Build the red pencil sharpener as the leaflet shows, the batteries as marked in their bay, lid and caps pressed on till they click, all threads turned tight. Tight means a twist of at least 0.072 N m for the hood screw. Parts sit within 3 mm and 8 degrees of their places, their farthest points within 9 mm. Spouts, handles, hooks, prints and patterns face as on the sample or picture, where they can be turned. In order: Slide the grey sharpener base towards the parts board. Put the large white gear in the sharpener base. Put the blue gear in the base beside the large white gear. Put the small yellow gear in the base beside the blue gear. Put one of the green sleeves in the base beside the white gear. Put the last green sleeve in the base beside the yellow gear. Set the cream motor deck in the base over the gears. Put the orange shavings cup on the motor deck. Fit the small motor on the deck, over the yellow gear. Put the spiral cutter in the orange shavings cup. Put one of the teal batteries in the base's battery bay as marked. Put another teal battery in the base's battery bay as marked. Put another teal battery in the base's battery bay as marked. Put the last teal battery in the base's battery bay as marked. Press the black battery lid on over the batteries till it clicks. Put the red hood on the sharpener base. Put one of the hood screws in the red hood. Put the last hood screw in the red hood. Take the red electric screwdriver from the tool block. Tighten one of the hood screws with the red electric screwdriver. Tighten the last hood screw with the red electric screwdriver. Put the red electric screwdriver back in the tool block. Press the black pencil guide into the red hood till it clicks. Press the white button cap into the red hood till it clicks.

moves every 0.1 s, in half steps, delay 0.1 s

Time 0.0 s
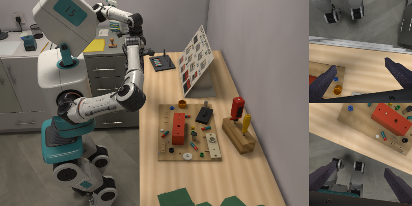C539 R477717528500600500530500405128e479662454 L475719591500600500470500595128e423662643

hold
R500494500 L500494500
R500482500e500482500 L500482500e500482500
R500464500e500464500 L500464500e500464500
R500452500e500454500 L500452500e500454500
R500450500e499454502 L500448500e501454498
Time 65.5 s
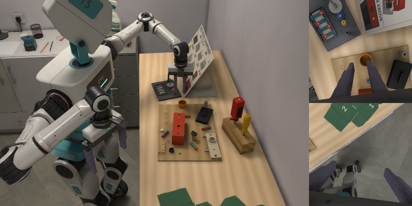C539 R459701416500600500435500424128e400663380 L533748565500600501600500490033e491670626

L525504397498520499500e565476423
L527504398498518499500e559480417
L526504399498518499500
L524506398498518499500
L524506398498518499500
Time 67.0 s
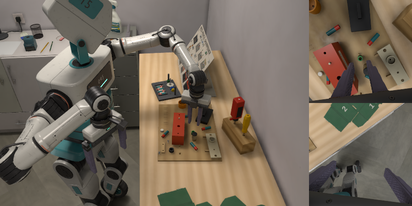C539 R459701416500600500435500424128e400663380 L546752512500600500592500462033e515668579

L499524502
L500546500
L500560500
L500558500
L500548500
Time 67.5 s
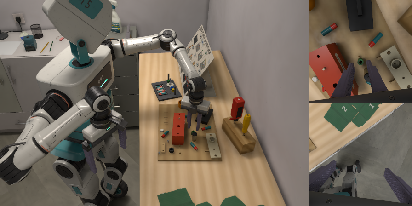C539 R459701416500600500435500424128e400663380 L546764513500600500592500462033e516673578

L500538500
L500528500e502508494
L500514500
hold
hold
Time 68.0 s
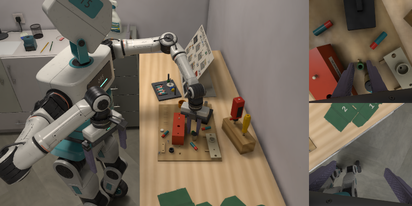C539 R459701416500600500435500424128e400663380 L546770512500600500592500462033e516676576

L500500500500502500476
hold
L500500500500500500500
hold
hold
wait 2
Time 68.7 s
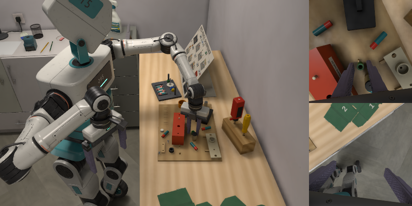C539 R459701416500600500435500424128e400663380 L546770512500600500592500461033e516676576

hold
hold
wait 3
L500488500
L501472503
L499448509500496500500
